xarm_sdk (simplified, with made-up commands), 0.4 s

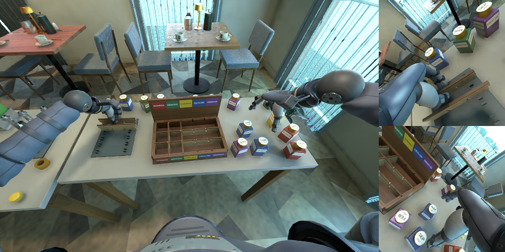R 451 -302 174, 0 0 -100, 96 29 0, 96, tips 15 -11 123, 23 106 124, 6 106 125, -10 40 66, -21 39 59. L 611 301 50, 0 0 -100, -100 5 0, 15, tips 15 -32 124, 24 -62 125, 7 -61 126, -10 -40 66, -22 -39 59. Base. Head -5 51. Camera 126 -6 552, 63 -5 -78, -9 -100 0
right.set_servo_cartesian([451.0, -301.9, 174.0, -180.0, 0.0, 106.6])
right.set_gripper_position(850)
right.move_thumb(15.0, -11.2, 123.0)
right.move_index(23.2, 105.6, 124.3)
right.move_middle(5.9, 105.5, 125.3)
right.move_ring(-10.2, 39.9, 66.3)
right.move_little(-21.3, 38.7, 59.5)
left.set_servo_cartesian([610.7, 300.9, 50.4, 179.8, -0.2, -93.0])
left.set_gripper_position(129)
left.move_thumb(15.2, -31.9, 124.4)
left.move_index(24.0, -62.1, 125.2)
left.move_middle(6.7, -60.8, 125.8)
left.move_ring(-10.1, -40.5, 65.6)
left.move_little(-21.6, -38.7, 58.9)
base.move(0.0, 0.0, 0.0)
head.move(-4.9, 50.8)

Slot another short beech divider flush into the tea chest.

right.set_servo_cartesian([450.8, -302.1, 174.0, -180.0, 0.0, 106.6])
right.move_thumb(14.9, -12.0, 123.1)
right.move_index(22.6, 105.7, 124.2)
right.move_middle(5.9, 105.3, 125.3)
right.move_ring(-10.0, 39.8, 66.7)
right.move_little(-21.0, 38.7, 59.3)
left.set_servo_cartesian([610.9, 300.9, 46.9, 179.9, -0.2, -93.0])
left.set_gripper_position(4)
left.move_thumb(15.3, -39.0, 124.4)
left.move_index(24.0, -55.5, 125.2)
left.move_middle(6.7, -52.6, 125.1)
left.move_little(-21.3, -38.7, 59.0)
head.move(-4.8, 50.7)
